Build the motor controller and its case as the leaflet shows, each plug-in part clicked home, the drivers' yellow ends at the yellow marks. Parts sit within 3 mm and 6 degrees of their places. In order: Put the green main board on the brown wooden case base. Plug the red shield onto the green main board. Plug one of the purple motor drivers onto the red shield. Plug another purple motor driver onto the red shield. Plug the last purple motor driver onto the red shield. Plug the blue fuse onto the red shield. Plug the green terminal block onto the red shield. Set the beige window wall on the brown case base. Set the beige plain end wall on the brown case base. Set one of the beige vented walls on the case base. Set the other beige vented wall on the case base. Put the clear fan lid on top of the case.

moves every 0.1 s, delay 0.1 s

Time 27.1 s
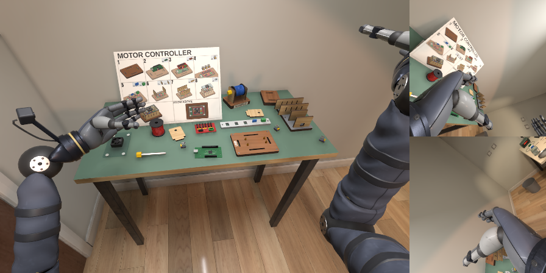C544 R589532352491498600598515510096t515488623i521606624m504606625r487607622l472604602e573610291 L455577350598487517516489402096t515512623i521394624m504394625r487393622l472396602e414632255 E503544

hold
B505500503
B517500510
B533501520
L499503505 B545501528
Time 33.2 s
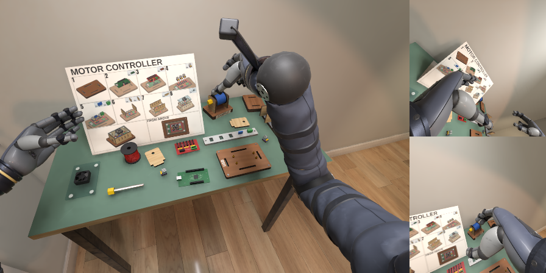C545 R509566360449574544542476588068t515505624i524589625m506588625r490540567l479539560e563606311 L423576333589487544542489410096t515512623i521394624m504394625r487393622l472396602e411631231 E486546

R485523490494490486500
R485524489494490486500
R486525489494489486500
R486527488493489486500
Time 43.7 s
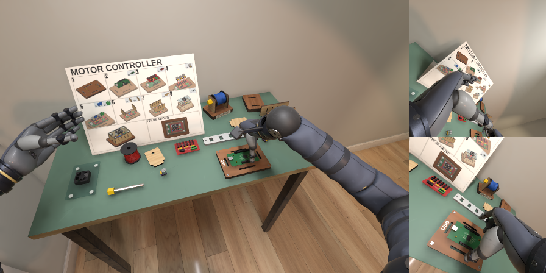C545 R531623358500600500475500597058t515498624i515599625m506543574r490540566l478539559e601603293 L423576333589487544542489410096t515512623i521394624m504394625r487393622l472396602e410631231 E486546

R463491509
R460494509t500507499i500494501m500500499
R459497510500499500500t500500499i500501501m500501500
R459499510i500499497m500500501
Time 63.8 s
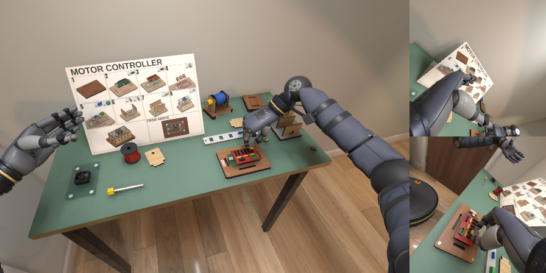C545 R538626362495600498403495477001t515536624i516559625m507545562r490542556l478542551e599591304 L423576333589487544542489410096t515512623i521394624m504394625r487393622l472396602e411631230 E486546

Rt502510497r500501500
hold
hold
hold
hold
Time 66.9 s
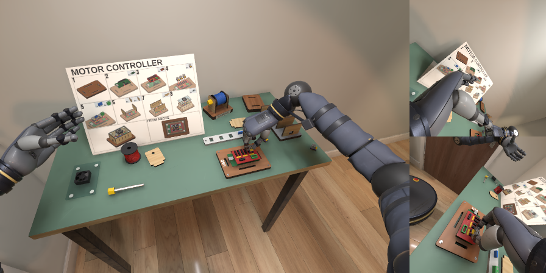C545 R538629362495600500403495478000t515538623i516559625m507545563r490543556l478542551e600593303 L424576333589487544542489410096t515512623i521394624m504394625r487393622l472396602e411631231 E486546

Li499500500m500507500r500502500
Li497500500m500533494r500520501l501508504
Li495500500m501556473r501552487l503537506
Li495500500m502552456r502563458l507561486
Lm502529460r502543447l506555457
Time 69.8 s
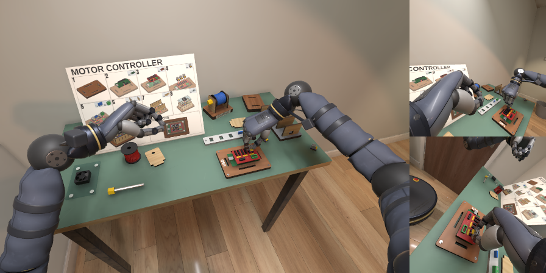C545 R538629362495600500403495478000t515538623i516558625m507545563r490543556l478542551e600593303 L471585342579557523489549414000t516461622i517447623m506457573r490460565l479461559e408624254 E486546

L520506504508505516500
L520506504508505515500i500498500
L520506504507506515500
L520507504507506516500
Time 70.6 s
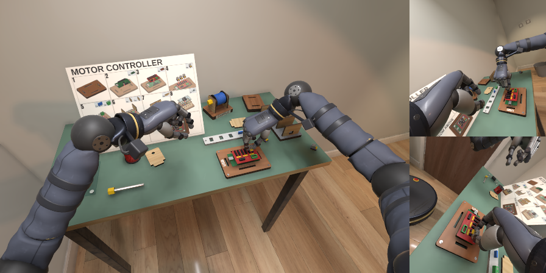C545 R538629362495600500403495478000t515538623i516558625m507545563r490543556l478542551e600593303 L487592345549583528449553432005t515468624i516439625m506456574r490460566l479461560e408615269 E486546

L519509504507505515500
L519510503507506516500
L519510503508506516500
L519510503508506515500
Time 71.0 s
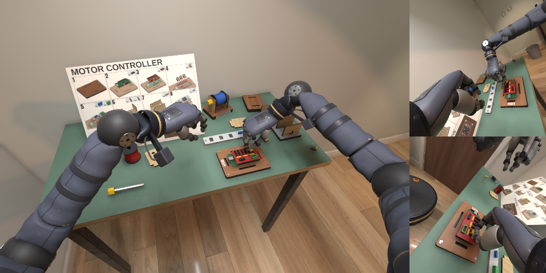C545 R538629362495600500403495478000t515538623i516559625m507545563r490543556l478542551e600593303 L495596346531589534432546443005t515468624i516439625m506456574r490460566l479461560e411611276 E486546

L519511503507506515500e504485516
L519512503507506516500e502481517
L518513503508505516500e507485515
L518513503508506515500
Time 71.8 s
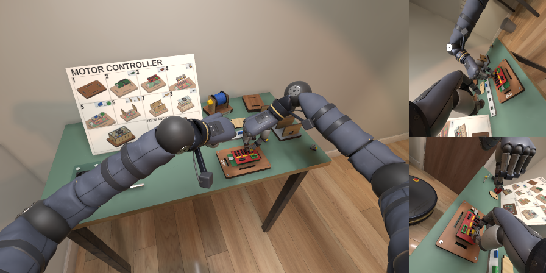C545 R538629362495600500403495478000t515538623i516559625m507545563r490543556l478542551e600593303 L509608348496585553408518465005t515468624i516439625m506456574r490460566l479461560e420601288 E486546

L517527502508505515500
L514529502506504512500
L509528502503503508500
L504520501502502504500
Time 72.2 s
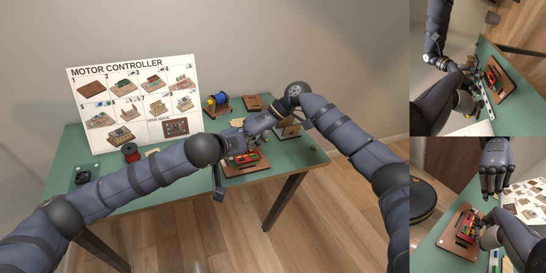C545 R538629362495600500403495478000t515538623i516559625m507545563r490543556l478542551e600593303 L515619349484577561404502473005t515468624i516439625m506456574r490460566l479461560e426600290 E486546

L501509500
hold
hold
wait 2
L500501502
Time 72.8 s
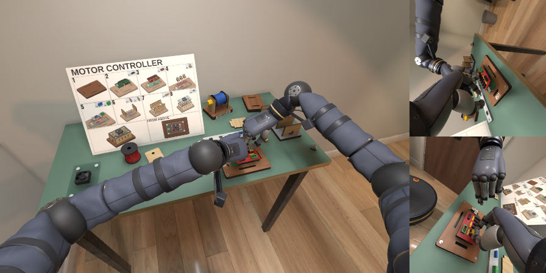C545 R538629362495600500403495478000t515538623i516559625m507545563r490543556l478542551e600593303 L516622349483576563404500474005t515468624i516439625m506456574r490460566l479461560e427602289 E486546

L500501503
hold
hold
Rt505532484m500500499 L501501501
L504505502
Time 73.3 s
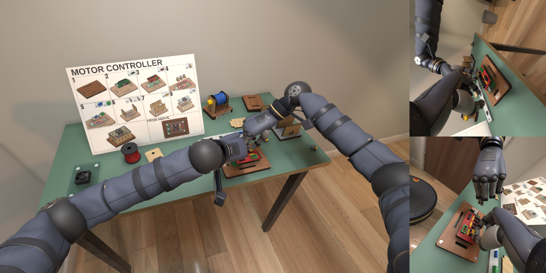C545 R538629362495600500403495478000t515538623i516559625m507545563r490543556l478542551e600593303 L516622350483576563404500474005t515468624i516439625m506456574r490460566l479461560e427602289 E486546

L508509503
L510511503
L510511503
L509511504
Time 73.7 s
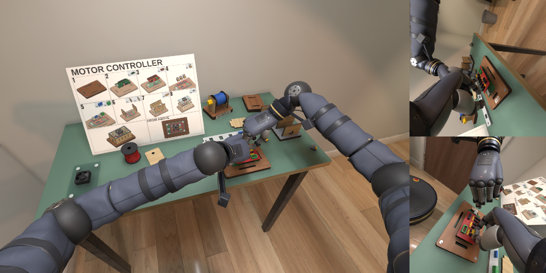C545 R538629362495600500403495478000t515538623i516559625m507545562r490543556l478542551e600593303 L519625350483576562404500474005t515468624i516439625m506456574r490460566l479461560e430603289 E486546

L508511503
L505510502
L502508502
L501506501
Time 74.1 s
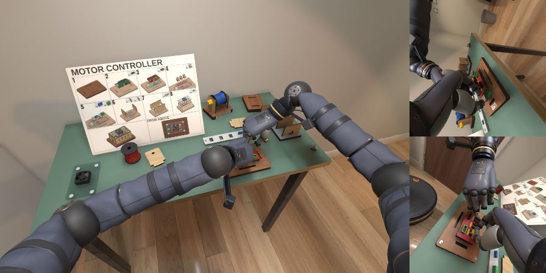C545 R538629362495600500403495478000t515538623i516558625m507545562r490543556l478542551e600593303 L522630351483576562404500474005t515468624i516439625m506456574r490460566l479461560e433604289 E486546

L500507501
L500508501
L500510501
hold
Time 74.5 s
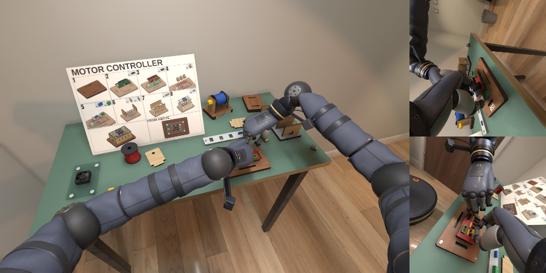C545 R539629362495600500403495478000t515538623i516558625m507545562r490543556l478542551e600593303 L522631352484576563404501474004t515468624i516440625m506456574r490460566l479461560e433605288 E486546

L500509500i499496502
hold
Li499495502
Rt505529486i507469483
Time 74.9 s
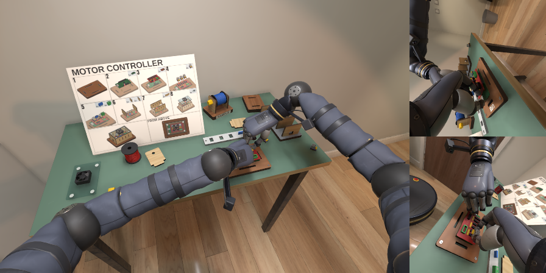C545 R539629362495600500403495478000t515537623i516558625m507545562r490543556l478542551e600593303 L522631352484576564404502474004t515468624i516441625m506456574r490460566l479461560e433605288 E486546

R501505500t504525489i505473487 Li499494501
R501500500t504522491i505475489 Li499493501
R501497500t504520492i504477490
R501494500t504519493i504479491 Li499492501
Rt503518494i503480492 Li499491502
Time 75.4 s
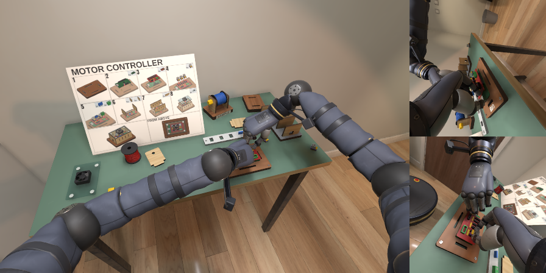C545 R539629362495600499403495478000t515537624i516559625m507545562r490543556l478542551e600593303 L522631351484575564403502474004t515468624i516442625m506456574r490460566l479461560e433605288 E486546

Rt502517494
Rt501516494 Li498490502
Rt503517494i503482493
Rt503516494 Li498489502
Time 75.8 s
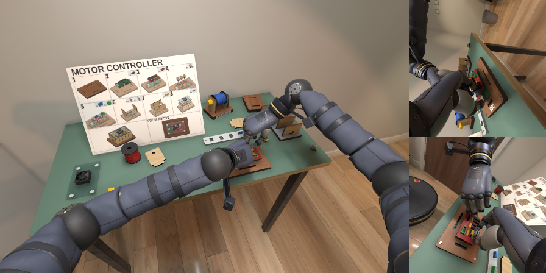C545 R539628362495600499403495478001t515536624i516559625m507545562r490543556l478542551e600592303 L522631351484576564403502474004t515468624i516441625m506456574r490460566l479461560e433605288 E486546

hold
Li498488502
Ri503483493
Rt504518493i504480491 Li498487502
R501501501t504522491i505476489
R501504502t504523491 Li498486502
R502507501t504523490i504476489
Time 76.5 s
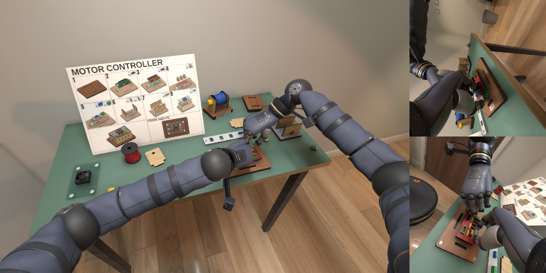C545 R539628362495600499403495478000t516536624i516558625m507545562r490543556l478542551e600592303 L522631351484576564403502474004t515468624i516441625m506456574r490460566l479461560e433605288 E486546

R502508501
R502507500 Li498486503
hold
hold
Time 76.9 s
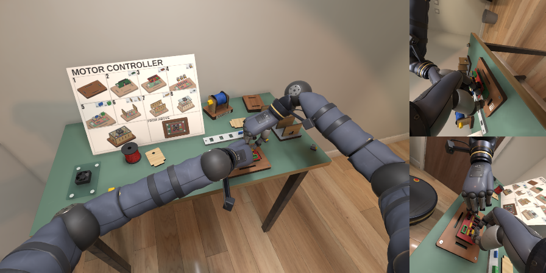C545 R539629362495600500403495478000t516537624i516558625m507545562r490543556l478542551e600593304 L522631352484576564404502474005t515468624i515439625m506456574r490460566l479461560e433605288 E486546

hold
R501502501t503521492i504478490
R501499501t503514495i503484494 Li498486502
R501498501t501505498i501494498
R501498500t499500500i498501500
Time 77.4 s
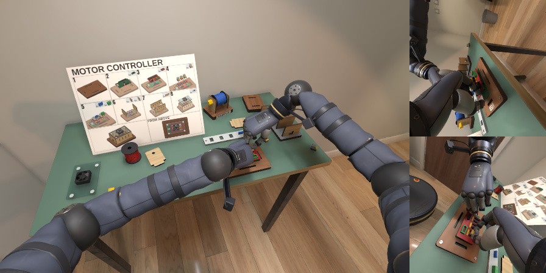C545 R539629362495600499403495478000t516536624i518559625m507545562r490543556l478542551e600593303 L522631351484576564404502474005t515468624i515440625m506456574r490460566l479461560e433605288 E486546

Rt500498500i499502500 Li498485502
Rt500497500i499503500
Rt500497500i499503500 Li498484502
hold
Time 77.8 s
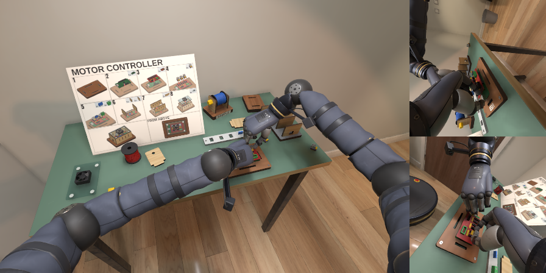C545 R539628362495600499403495478005t516534624i516561625m507545562r490543556l478542551e600592304 L522631351484576564404502474005t515468624i515440625m506456574r490460566l479461560e433605288 E486546

Rt500497500m500499504r500498503l500499503
Ri500501500r500497504
R502502502t500498500m500499508r500498506l501498506
R502503503m500500504l501499504 Li498484502
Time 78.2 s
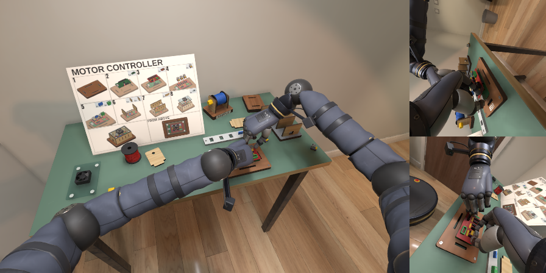C545 R539628362495600499403495478008t515531624i515564626m507544564r490542557l478541552e600592304 L522631351484576564404502474005t515468624i515439625m506456574r490460566l479461560e433605288 E486546

Rl500500503
Rm500500502r500500502l500500502
Rr500500502
Rr500500502 Li498484502
R501500501m499500502r500500502l501500501
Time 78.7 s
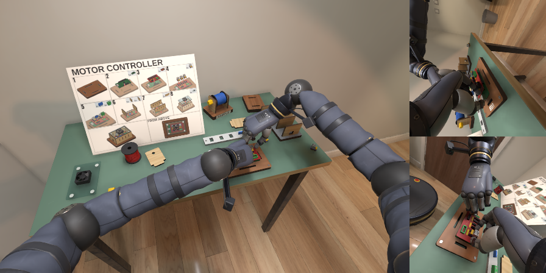C545 R539628362495600499403495478009t515530624i515564626m507544571r490540564l478540558e600593304 L522631351484576564404502474005t515468624i515439625m506456574r490460566l479461560e433605288 E486546

R501495501m499500502r500500502l501500501 Li498483502
R503491503500500501500
R508492505499500505500m500500502l500499501
R511496507498500508500m500500502
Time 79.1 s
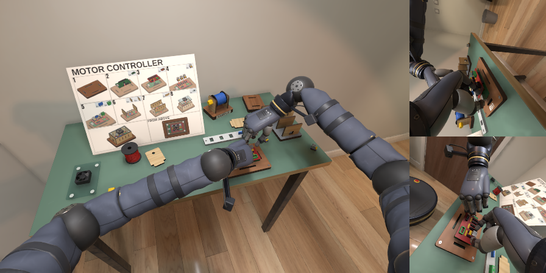C545 R539625363494600499403494478009t515530624i515564626m506543572r490540566l479540559e601592304 L522631351484576564404502474005t515468624i515439625m506456574r490460566l479461560e433605288 E486546

R511502507498500508500
R508506506498500506500
R505508504
R503508502 Li498483503
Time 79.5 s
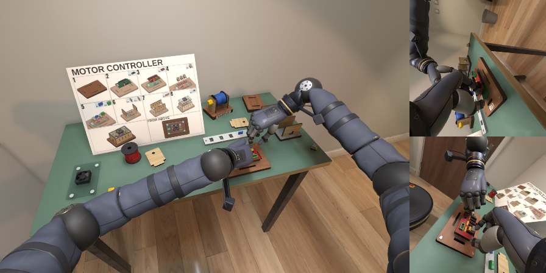C545 R543625365484599497404483478009t515530624i515564626m506543574r490540566l478539560e601592303 L522631351484576564404502474005t515468624i515439625m506456574r490460566l479461560e433605288 E486546

R503510500
R503512500
hold
R503511500499499499500
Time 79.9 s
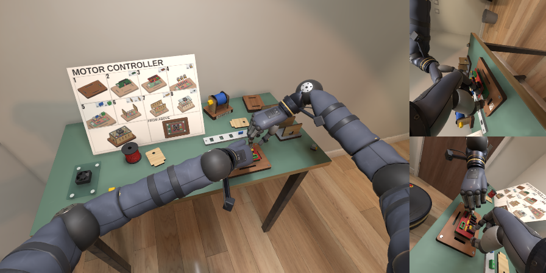C545 R543626365482598498404482478010t515530624i515566626m506544574r490540566l478539560e601593303 L522631352484575564404502474006t515468624i515438626m506456574r490460566l479461560e433606288 E486546

Li499485501
Ri501497499
R502508500 L502506502
R502498500499500498500i501496499 L502496502i499486502
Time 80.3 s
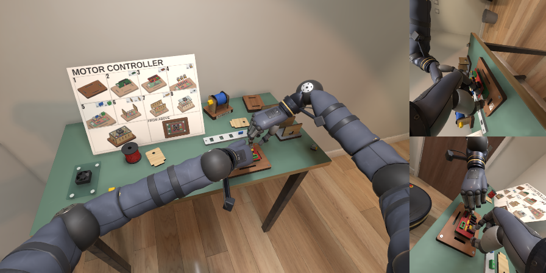C545 R543626365482598497404482478010t515530624i515567625m506544574r490540566l478539560e601593303 L522631352484576564404502474006t515468624i515437626m506456574r490460566l479461560e433606288 E486546

R503489501499502498500t500498500i501497499 L503481502
R506485505500509498500i500499500 L503462502499500499500
R506487506500514498500i500502500 L498449501499500497500i500509499e493469519
R506492507500517498500i499502501e513493492 L494445501499499494500i501513498e488465519
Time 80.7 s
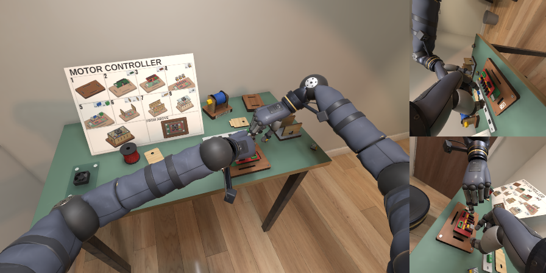C545 R544622365484599498402484487011t515528624i516564625m506544574r490540566l478539560e602591302 L522620351485577562404502474012t515468624i514424628m506456574r490460566l479461560e433602290 E486546

R507496509499518499500 L492446504498499491500i501513498e488474512
R507498509499518499500 L490450507497499487500e487485505
R508499509500518498500 L488454508497499483500
R508498509500518498500 L486462507497498482500
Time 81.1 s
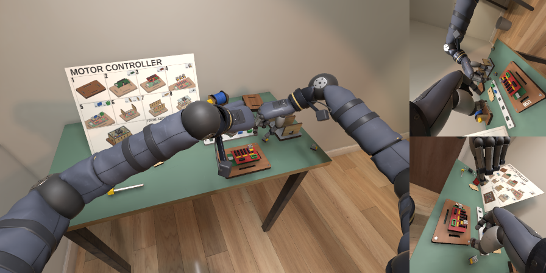C545 R547620369486599500402486514012t515528624i515566626m506544574r490540566l478539560e607589298 L519597353497580560405517472005t515468625i515438626m506456574r490460566l479461560e427590296 E486546

R507499508499518498500 L486470507497498482500
R507500508500518498500 L486478509497498482500
R507501509500518499500 L487483509497499481500
R508501509500518499500 L487486508497499481500
